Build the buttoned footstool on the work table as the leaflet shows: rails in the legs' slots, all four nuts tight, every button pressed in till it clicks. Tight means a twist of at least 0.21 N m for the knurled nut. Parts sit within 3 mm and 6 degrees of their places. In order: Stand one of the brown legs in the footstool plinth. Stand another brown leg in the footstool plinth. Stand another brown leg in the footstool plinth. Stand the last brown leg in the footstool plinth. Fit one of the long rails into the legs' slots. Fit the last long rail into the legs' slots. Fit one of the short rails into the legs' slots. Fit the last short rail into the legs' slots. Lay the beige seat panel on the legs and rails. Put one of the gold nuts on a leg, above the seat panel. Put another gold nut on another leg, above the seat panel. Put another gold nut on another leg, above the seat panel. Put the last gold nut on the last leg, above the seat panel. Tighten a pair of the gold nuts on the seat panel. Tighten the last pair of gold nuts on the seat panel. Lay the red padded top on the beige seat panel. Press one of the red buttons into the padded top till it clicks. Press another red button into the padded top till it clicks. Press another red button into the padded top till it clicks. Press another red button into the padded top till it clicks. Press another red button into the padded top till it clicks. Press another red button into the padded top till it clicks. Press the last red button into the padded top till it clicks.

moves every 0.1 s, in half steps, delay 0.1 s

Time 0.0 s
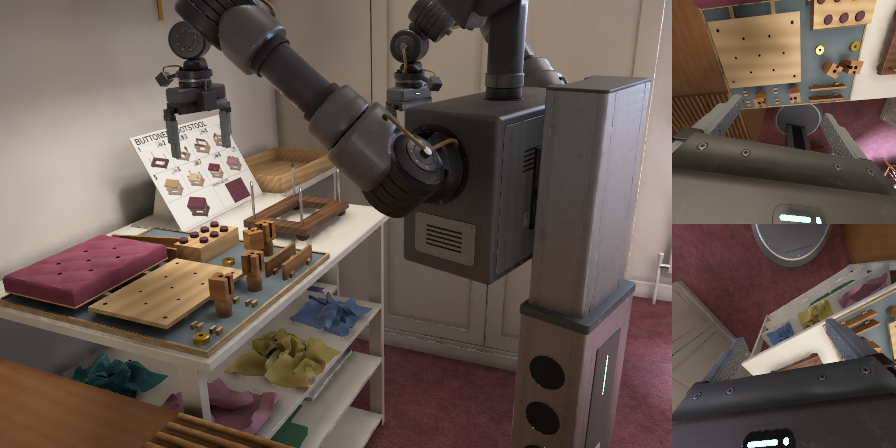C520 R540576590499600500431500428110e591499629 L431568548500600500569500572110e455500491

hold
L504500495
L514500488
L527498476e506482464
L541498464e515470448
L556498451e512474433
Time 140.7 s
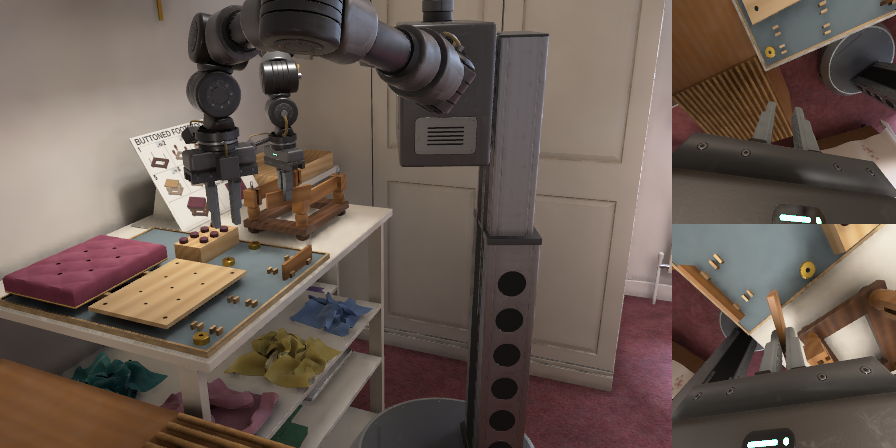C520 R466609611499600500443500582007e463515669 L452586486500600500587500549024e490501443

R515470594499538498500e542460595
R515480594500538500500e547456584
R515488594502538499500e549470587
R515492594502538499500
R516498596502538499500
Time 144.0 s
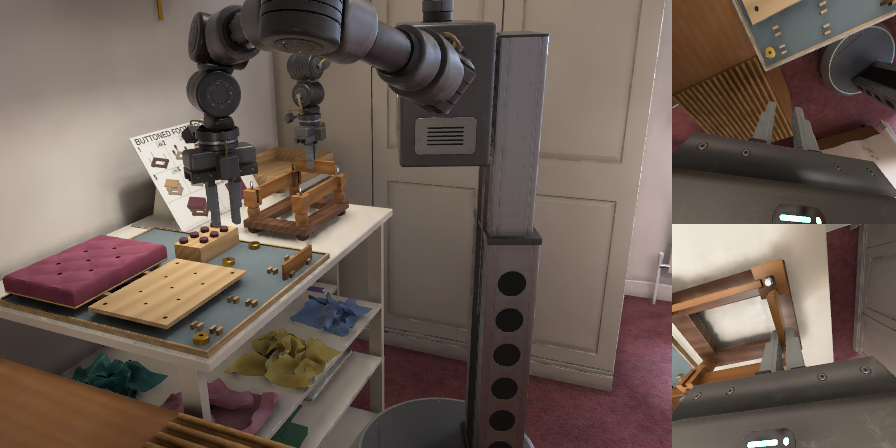C520 R479614688500600500546500589007e514520730 L452586486500600500587500549024e490501443

R500508500
hold
hold
R500516500
R500534500
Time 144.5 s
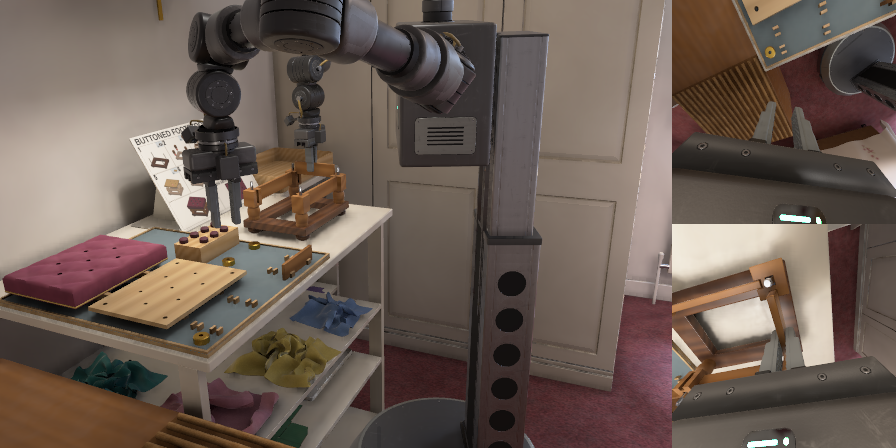C520 R479616688500600500546500589007e513522730 L452586486500600500587500549024e490501443

R500538500
R500532500
R500518500
hold
hold
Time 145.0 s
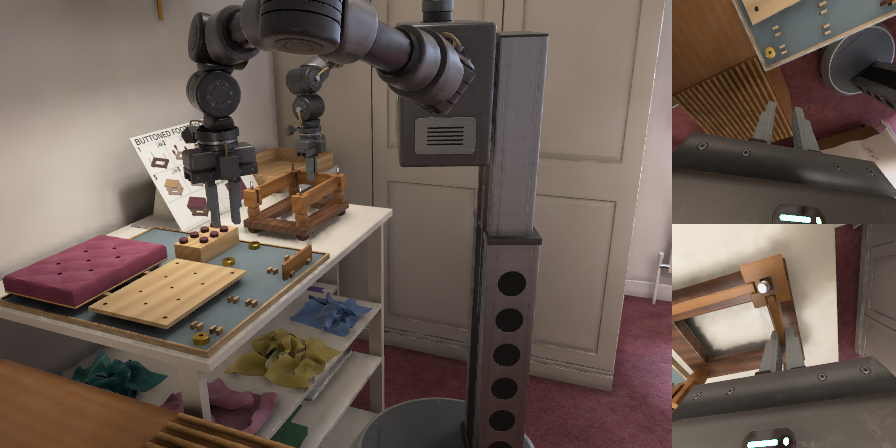C520 R479622688500600500546500589007e512525730 L452586486500600500587500549024e490501443

hold
R500500500500500500517
hold
hold
hold
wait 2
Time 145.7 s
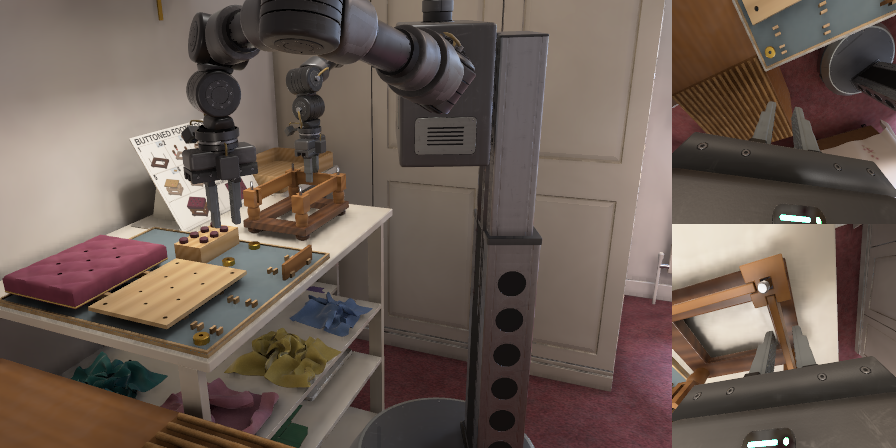C520 R479622688500600500546500589024e512525730 L452586486500600500587500549024e490501443

R501488502500500500506e503486500
R501474502
R500454500
R500438497
R500426490500498500500
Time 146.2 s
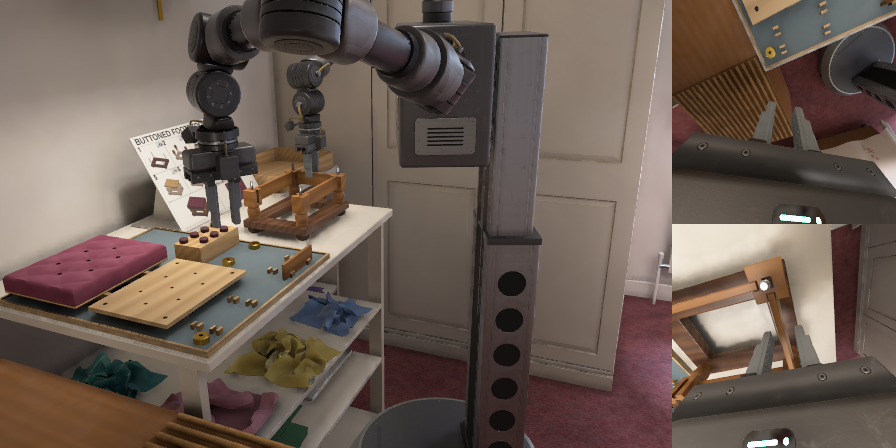C520 R479617688500600500546500589030e513522730 L451586487500600500587500549024e490502443

R500424483500492500500
R499432467500486500500
R497446451502480499500
R494464433502474499500e445460463
R494480419499468498500e434460451
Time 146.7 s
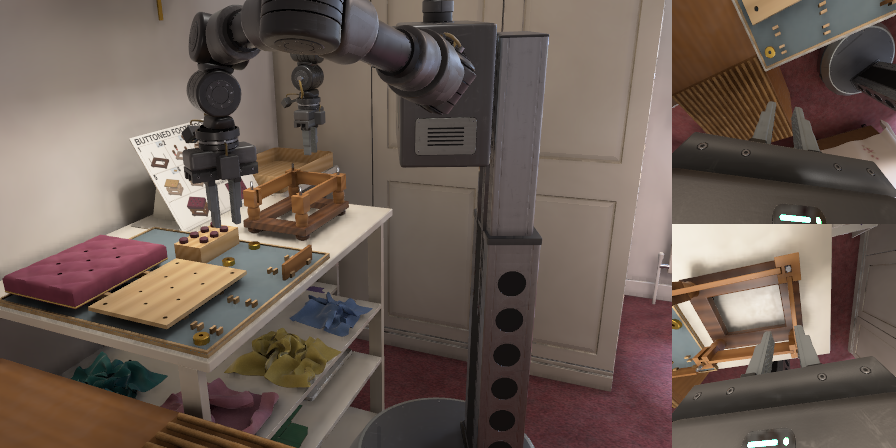C520 R479599681499600500537500593030e512512728 L452586487500600500587500549024e490502443

R494492409499466498500
R496498405499464498500
R497500402500462500500
R496500400498460501500
R496500400497462500500
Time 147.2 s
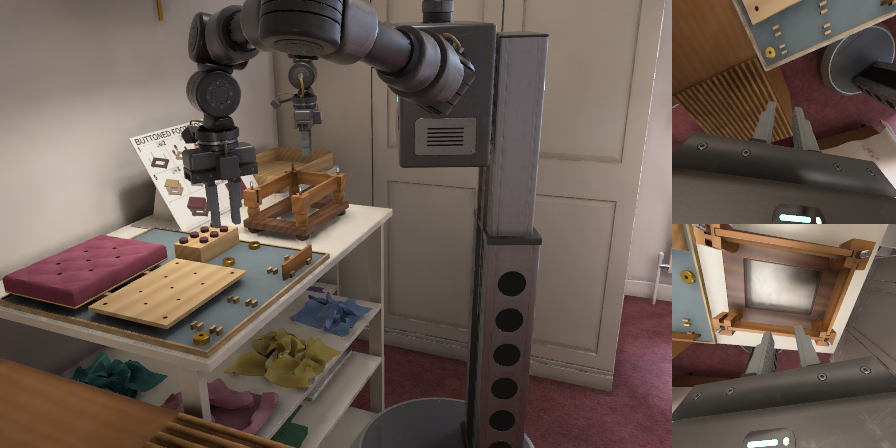C520 R477597657500600501506499600030e491505711 L452586487500600500587500549024e490502443

R495500403499462498500e431484406
R495500403500462500500
R495498403500462500500
R494500401497462500500
R494502401497462500500
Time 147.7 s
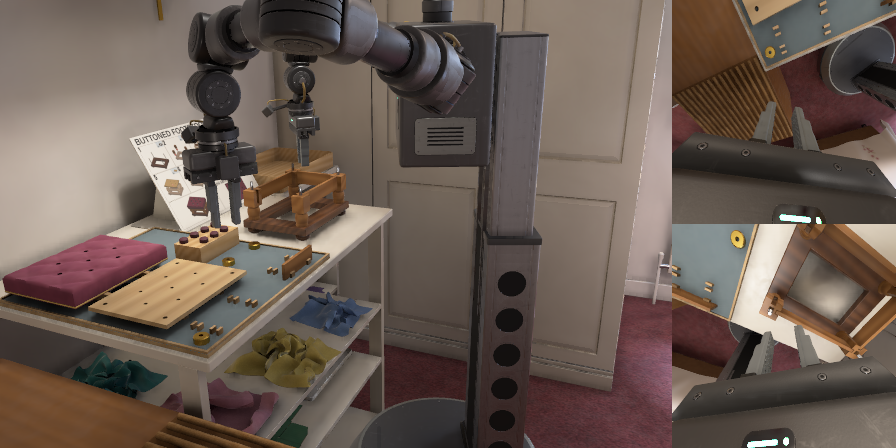C520 R476597631500600501471500596030e473501686 L452586486500600500587500549024e490502443

R495506406498462501500e467496398
R496510405500462500500e471502396
R496522405500464500500e473518399
R496534405498464501500e475530402
R494544409498464501500
